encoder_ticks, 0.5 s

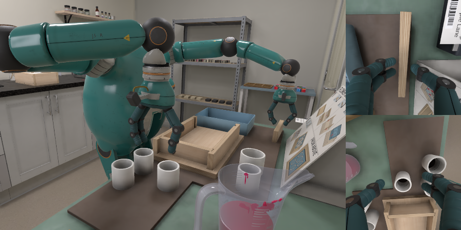R joints 47 91 -28 113 97 -96 -141, 375 -396 1008, -1 0 -100, -100 4 1, 71, tips 0 -45 145, 12 43 146, -12 43 146. L joints 104 42 -113 49 -56 72 16, 617 245 929, 0 0 -100, 100 -8 0, 28, tips 0 23 145, 12 -22 146, -12 -22 147. Torso joints 481. Base. Camera 631 -789 1214, -46 84 -28, 87 48 3
2585,3083,1728,3334,3156,952,439,71,0,-45,145,12,43,146,-12,43,146,3229,2522,762,2609,1412,2862,2226,28,0,23,145,12,-22,146,-12,-22,147,481,0,0,2048

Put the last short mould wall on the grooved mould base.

2585,3083,1728,3334,3157,952,439,71,0,-45,146,12,44,146,-12,44,146,3197,2507,763,2598,1405,2835,2224,28,0,22,145,12,-21,146,-12,-21,146,481,0,0,2048
